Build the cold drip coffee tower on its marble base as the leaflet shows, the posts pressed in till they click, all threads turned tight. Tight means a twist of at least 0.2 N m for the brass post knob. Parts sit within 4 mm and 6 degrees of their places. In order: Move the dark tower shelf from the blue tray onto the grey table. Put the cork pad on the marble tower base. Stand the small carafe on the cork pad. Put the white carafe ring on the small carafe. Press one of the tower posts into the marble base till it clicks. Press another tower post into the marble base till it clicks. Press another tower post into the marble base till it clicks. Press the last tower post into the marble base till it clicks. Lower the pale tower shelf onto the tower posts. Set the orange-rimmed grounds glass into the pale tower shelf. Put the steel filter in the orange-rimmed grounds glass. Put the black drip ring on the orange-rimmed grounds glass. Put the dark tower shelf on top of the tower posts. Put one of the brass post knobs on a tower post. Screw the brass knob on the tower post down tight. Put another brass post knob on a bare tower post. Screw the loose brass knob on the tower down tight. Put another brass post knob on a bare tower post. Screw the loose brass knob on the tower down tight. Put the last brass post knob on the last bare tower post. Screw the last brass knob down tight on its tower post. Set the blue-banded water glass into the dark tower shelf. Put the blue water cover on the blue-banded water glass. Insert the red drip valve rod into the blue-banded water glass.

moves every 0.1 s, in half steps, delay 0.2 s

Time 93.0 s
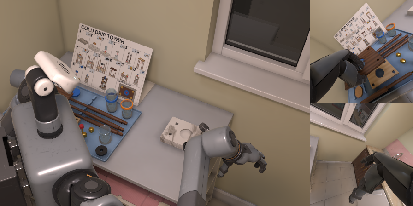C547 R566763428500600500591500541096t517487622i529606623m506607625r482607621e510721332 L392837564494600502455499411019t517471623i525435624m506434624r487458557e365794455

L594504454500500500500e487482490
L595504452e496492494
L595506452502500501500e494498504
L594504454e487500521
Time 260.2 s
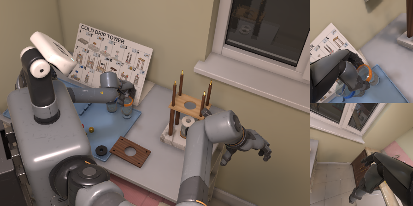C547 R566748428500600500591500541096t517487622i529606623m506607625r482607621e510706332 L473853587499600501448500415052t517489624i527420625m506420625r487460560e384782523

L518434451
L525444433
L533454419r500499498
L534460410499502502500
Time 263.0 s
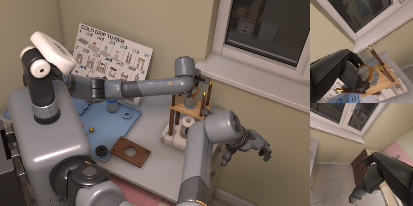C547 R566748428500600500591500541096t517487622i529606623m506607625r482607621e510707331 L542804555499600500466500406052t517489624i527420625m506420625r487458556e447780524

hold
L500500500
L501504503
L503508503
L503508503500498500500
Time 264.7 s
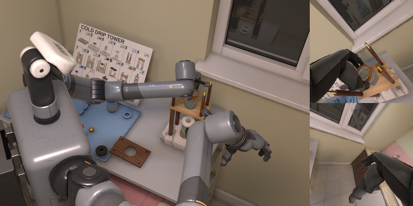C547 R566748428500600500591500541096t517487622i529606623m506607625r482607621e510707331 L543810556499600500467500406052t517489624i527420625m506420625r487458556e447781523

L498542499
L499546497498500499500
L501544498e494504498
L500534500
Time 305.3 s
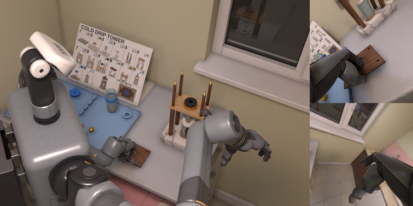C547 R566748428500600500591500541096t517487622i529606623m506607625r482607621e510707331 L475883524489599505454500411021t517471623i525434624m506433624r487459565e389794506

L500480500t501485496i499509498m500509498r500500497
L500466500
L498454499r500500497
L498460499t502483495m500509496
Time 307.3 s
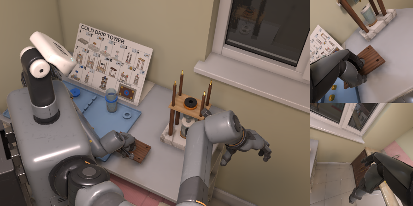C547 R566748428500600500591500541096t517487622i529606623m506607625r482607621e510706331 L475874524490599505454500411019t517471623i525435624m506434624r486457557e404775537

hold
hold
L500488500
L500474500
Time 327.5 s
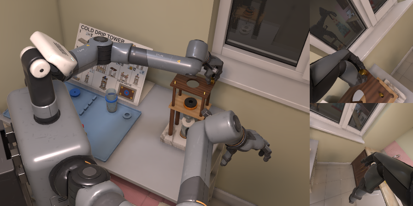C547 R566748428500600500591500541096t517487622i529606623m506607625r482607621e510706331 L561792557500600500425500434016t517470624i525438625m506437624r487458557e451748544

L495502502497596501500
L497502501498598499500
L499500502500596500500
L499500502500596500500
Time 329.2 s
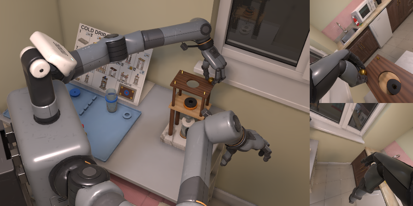C547 R566748428500600500591500541096t517487622i529606623m506607625r482607621e510706331 L561792558500600500424500564019t517472624i525436626m506436624r487458557e466739535

Lt500503500i501494499m500495500r500501504
Li500496499m500497500r500501505
Li500499499r500501505
Lr500501506
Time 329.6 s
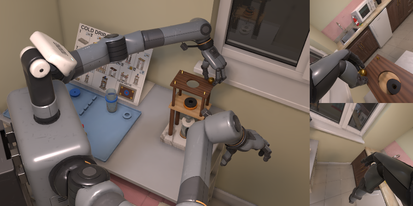C547 R566748428500600500591500541096t517487622i529606623m506607625r482607621e510706331 L561792558500600500424500564028t517476624i526430625m506431624r487459561e466739535

L500500500502488501500i500501500
L499500502501474503500r500500503
L497500503501450503500
L497500501502424501500
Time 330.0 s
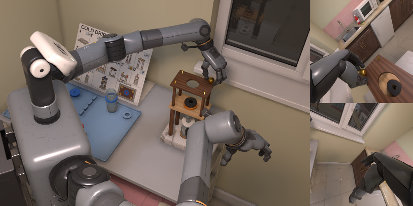C547 R566748428500600500591500541096t517487622i529606623m506607625r482607621e510706331 L561792558499600501418499557028t517476624i526431624m506431624r487460566e463741538

L496502498501412498500e429528536
L499500497499412497500
L502498496501410498500e474526505
L503500497501406498500
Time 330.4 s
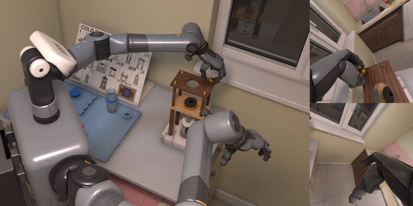C547 R566748428500600500591500541096t517487622i529606623m506607625r482607621e510706331 L560792558498600501400498499028t517476624i526431625m506431624r487460566e449746545

L503502497501404498500
L503502499503404499500
L502500501502406501500
L500500500502406501500
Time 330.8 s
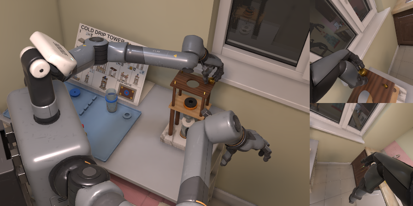C547 R566748428500600500591500541096t517487622i529606623m506607625r482607621e510706331 L561792557499600500424500435028t517476624i526431625m506431624r487460566e452751542

L501500498502406501500e571496447
L501500498502406501500
L501500498501410503500
L501502498501416503500
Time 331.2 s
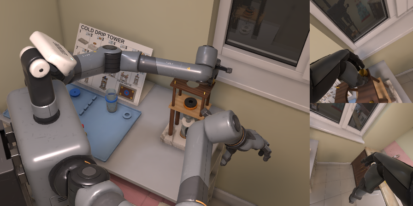C547 R566748428500600500591500541096t517487622i529606623m506607625r482607621e510706332 L561792557500600501485501401028t517476624i526431625m506431624r487460566e466751531

L501502498501430503500e573454417
L497500497501458503500
hold
hold
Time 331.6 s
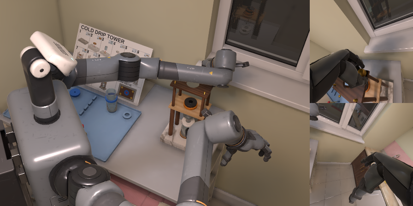C547 R566748428500600500591500541096t517487622i529606623m506607625r482607621e510706331 L562792557499600501534501406028t517476624i526431625m506431624r487460566e480744516

hold
hold
Lt499499500
L503500499500502500500t499494500i500505500m500504500
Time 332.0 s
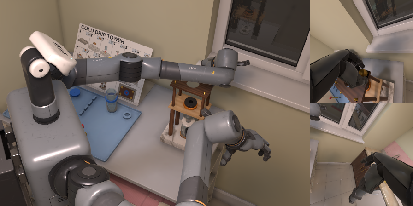C547 R566748428500600500591500541096t517487622i529606623m506607625r482607621e510706331 L561792557499600501534501406028t517476624i526431625m506431624r487460566e480744515

L501498498499504497500
L498498499499506497500t500495500i500505500m500504500
L497498501498508499500t500495500i500500499m500505500
L497500501500516500500t500499500i500499500
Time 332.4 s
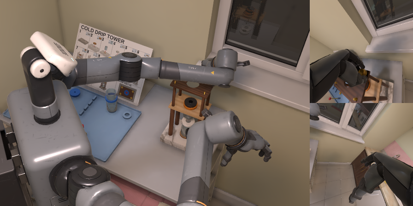C547 R566748428500600500591500541096t517487622i529606623m506607625r482607621e510706331 L561792557500600501531501405019t516471624i525434625m506435624r487460566e479745518

L500500500500526500500m500505500
L500498500500550500500t501495499i500502500m500500499
L499498502500580500500t501490497i500504499m500502499r500500498
L497498501498596499500t501492498m500501499r500500497
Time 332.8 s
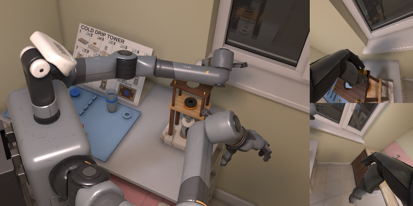C547 R566748428500600501591500541096t517487622i529606623m506607625r482607621e510706331 L562792557500600501501501400018t517470624i525434625m506437625r487460566e473748526

L497498503498600499500m500503499
L499498502501602498500t500491497i500504499m500504498r500500497
L500498500500604500500t500490497r500500497
L499498502500602500500t500488497i500505499m500504498
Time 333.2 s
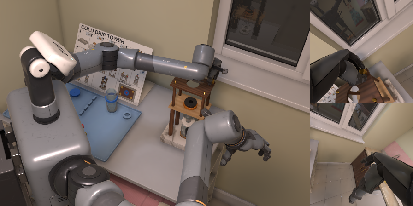C547 R566748428500600500591500541096t517487622i529606623m506607625r482607621e510706331 L561792557500600501439501421016t518469624i525434624m506437624r487460563e455751540

L499498502498602499500i500506499m500505498r500500497
L499496502498602499500
L501496503498602499500r500499497
L504498502498602499500t500490497
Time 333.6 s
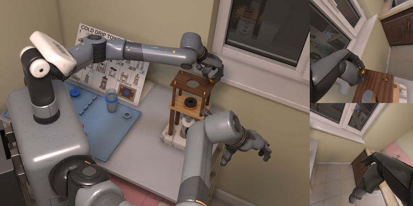C547 R566748428500600500591500541096t517487622i529606623m506607625r482607621e510706331 L561792557499600502400499495015t517468624i525434625m506437624r487460559e448747546

L504496502498602499500
L503496499498596499500r500499499
L503496497498560499500
L502496496498522499500
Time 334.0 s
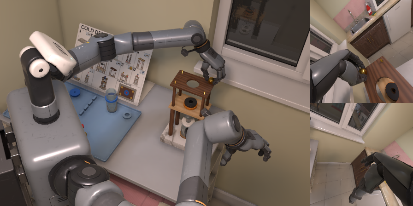C547 R566748428500600500591500541096t517487622i529606623m506607625r482607621e510706331 L561792558501600502418500557015t517468624i525434625m506437624r487459558e462742539

hold
hold
L502496496499494502500t499493498i500503499m500503499r500499499
L502496496498484504500t500498500i500501500m500501500r500499500
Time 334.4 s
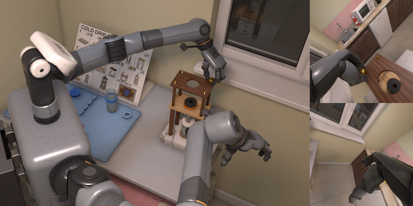C547 R566748428500600500591500541096t517487622i529606623m506607625r482607621e510706332 L561792558501600501424500565016t517469624i525435625m506437624r487458557e465740536

L501496498501458503500t500501500i500499500m500499500r500501500
L498496499502434501500t501501500i500498500m500499500r500501501
L496498498500422500500t501500500i500498500m500498500
L497500497498418499500t501501500i500497500m500497500e450530521
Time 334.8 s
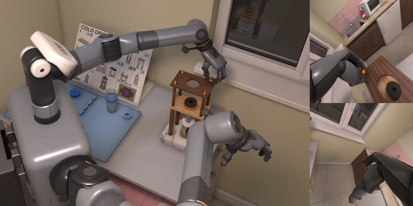C547 R566748428500600500591500541096t517487622i529606623m506607625r482607621e510706331 L561792558499600501405498532020t517471624i525433625m506436624r487458557e456744542

L500500496498412499500t500503500i500496500m500495500
L502500496500406500500
L503502499501404498500t500503500i500499500r500500501
L503502499503402499500i500501500r500501504
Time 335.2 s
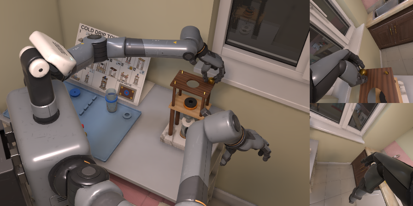C547 R566748428500600500591500541096t517487622i529606623m506607625r482607621e510706331 L561792557499600500406499466027t517474624i526430625m506431624r487458557e448749545

L500502500502402501500r500501505
L500500500500402500500t500501499i500501500r500501506
L500502500499402502500r500501505
L503502499501402503500r500500504
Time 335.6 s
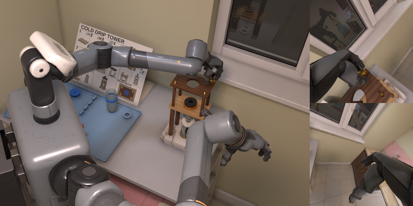C547 R566748428500600500591500541096t517487622i529606623m506607625r482607621e510706331 L561792557500600500445500417027t517475624i526431625m506431624r487459562e456753538

L501502498503406503500
L499502497501416503500
L500502496500424504500e577452417
L499500497500446504500
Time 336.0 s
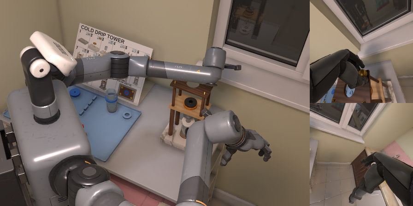C547 R566748428500600500591500541096t517487622i529606623m506607625r482607621e510706332 L562792557501600500517500402028t517476623i526431625m506431624r487459566e473750523

L497496501502476501500
hold
hold
hold
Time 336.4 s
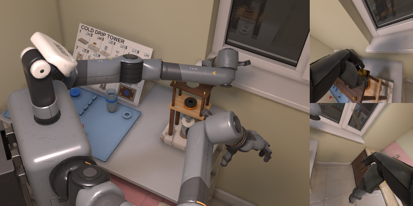C547 R566748428500600500591500541096t517487622i529606623m506607625r482607621e510707331 L562792557500600501534501406028t517476623i526431625m506431624r487459566e481745515

hold
Lt500497500i500504500m500504500
L499500497500502500500t500496500i499506500m500505500
L496500498500506500500m500505500
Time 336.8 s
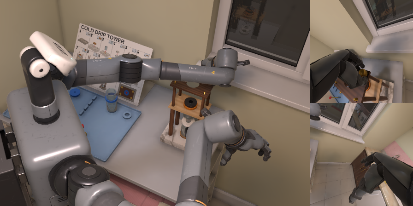C547 R566748428500600500591500541096t517487622i529606623m506607625r482607621e510706332 L562792557500600501534501406025t517475623i525433625m506433625r487459566e481745515

L497500503498508499500t500497500i500501499m500505500
L497500501498512499500t500497500i500500499m500505500
L498500499500522500500t500502500m500505500
L500500500500540500500t500501500m500501500
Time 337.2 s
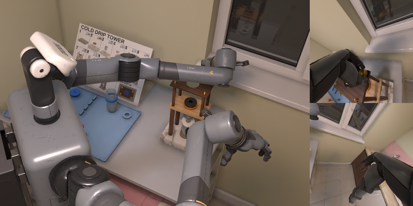C547 R566748428500600500591500541096t517487622i529606623m506607625r482607621e510706331 L561792557500600500528500404019t517472623i525434624m506438625r487459566e478747519

L500498500500568500500t500496499i500502500m500501499
L497498501500592500500t500493499i500503500m500502499r500500497
L497498501498600499500t500494499
L500498500498600499500t500494499i500503499m500503498r500500497
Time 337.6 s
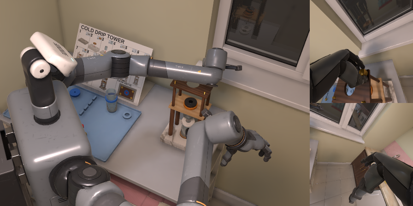C547 R566748428500600501591500541096t517487622i529606623m506607625r482607621e510707331 L561792557499600501471500404017t517471623i525434625m506439625r487459565e465752532

L500500500500600500500t500493498i500504499m500504498r500500497
L500500500500602500500t500492498i500505499r500500497
L498498499498602499500t500491498i500506499m500505498
L498498499498602499500r500500497
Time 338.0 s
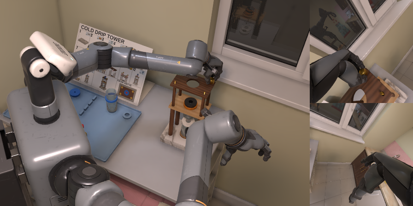C547 R566748428500600500591500541096t517487622i529606623m506607625r482607621e510706331 L561792557499600502413500451016t517470623i525434625m506439624r487459561e451752543

L500498500498604499500
L500498500498600499500r500499497
L501498498498602499500
L501498498498602499500
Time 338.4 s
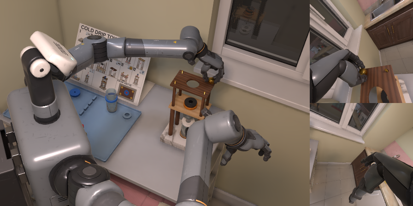C547 R566748428500600500591500541096t517487622i529606623m506607625r482607621e510706331 L561792558500600502401499516016t517469623i525434625m506439625r487459559e450747544

L500498496498576499500r500499499
L500498494498536499500
hold
hold
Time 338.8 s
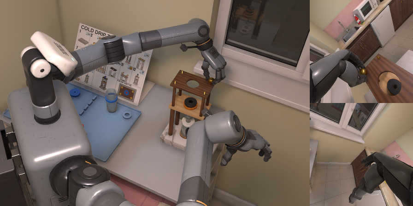C547 R566748428500600500591500541096t517487622i529606623m506607625r482607621e510706331 L561792558501600501424500565016t517470623i525436625m506439624r486458557e465741536

Li500504498m500504498
L497498497501494503500t501496499i500502499m500502499
L497498497500484504500t501500500i500500501m500501500
L496496498501456503500t500501500i500499500m500499500
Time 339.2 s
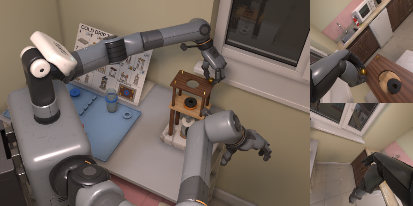C547 R566748428500600500591500541096t517487622i529606623m506607625r482607621e510707332 L561792558501600501423500563016t516470623i525435624m506439624r486458557e465741536

L496498498502430501500t501502500i500498500m500498500
L494498498501416498500t501502500i500498500
L496500498499410497500t500503500i500497500m500498499
L499500497499406497500t500502500i500497500m500498499
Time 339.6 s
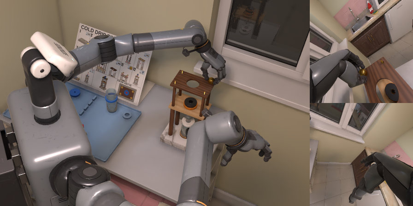C547 R566748428500600500591500541096t517487622i529606623m506607625r482607621e510706331 L561792558498600502403498524022t517473623i525433625m506435625r486458557e453746543

L502500496501404498500
L502500496501402498500
L503500497501402498500r500500501
L503500497503402499500t500501500i500501500m500498500r500501505
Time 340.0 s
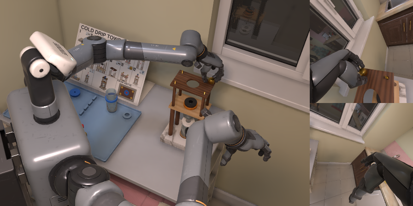C547 R566748428500600500591500541096t517487622i529606623m506607625r482607621e510706331 L560792557498600500415499447026t517474623i526430625m506433624r486458557e449750544

L503500497503400499500r500502506
L503500499503400499500r500502507
L503500499503402499500r500501505
L503498497504406500500e579476429
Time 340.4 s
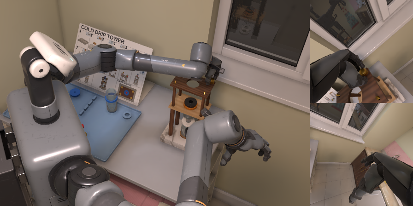C547 R566748428500600500591500541096t517487622i529606623m506607625r482607621e510707332 L561792557499600499464499407027t516475623i526431625m506432624r487460563e461753535

L502498496504414500500r500500502
L502498496503426499500e575456423
L501500498502456501500
L499496502503484499500
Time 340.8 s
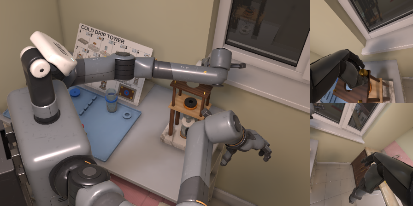C547 R566748428500600500591500541096t517487622i529606623m506607625r482607621e510706332 L561793557499600500527500404027t516475623i526431625m506431624r487460566e478746519

hold
hold
hold
hold
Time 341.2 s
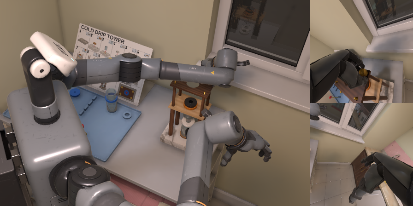C547 R566748428500600500591500541096t517487622i529606623m506607625r482607621e510706331 L561792557500600501534501406027t516475623i526431625m506431624r487460566e480745516

L503500497t500495500i499506500m500504500
L503500499500504500500
L503498499500506500500i499506499m500504500
L500500500500508500500t500496500i500501499m500504500
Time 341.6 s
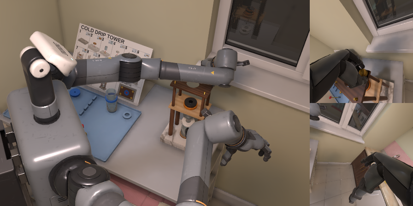C547 R566748428500600500591500541096t517487622i529606623m506607625r482607621e510706331 L561792557500600501533501405020t516471623i525434625m506435624r487460566e480745516

L499500502500516500500t500501500m500504500
L500498500500526500500m500504500
L500498500500548500500t501497499i500502500m500500499
L499500502500576500500t501492498i500504499m500502498r500500499
